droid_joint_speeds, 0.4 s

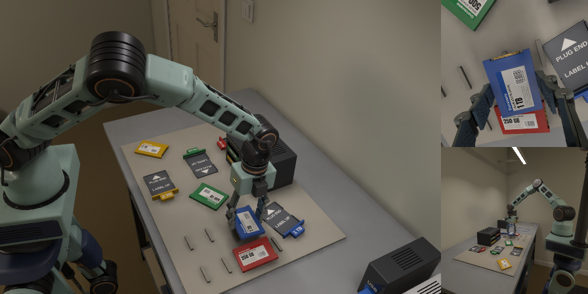R joints 33 48 34 94 -33 52 -86, 539 -80 65, -6 0 -100, 98 20 -6, 69. Torso joints 442. Base. Camera 341 -728 846, 15 77 -62, 98 -19 1

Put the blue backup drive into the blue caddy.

[-0.34, 0.52, 0.09, -1.04, -0.07, 0.61, -0.65, 0.57, 0.000, 0.000, 0.000, 0.000]
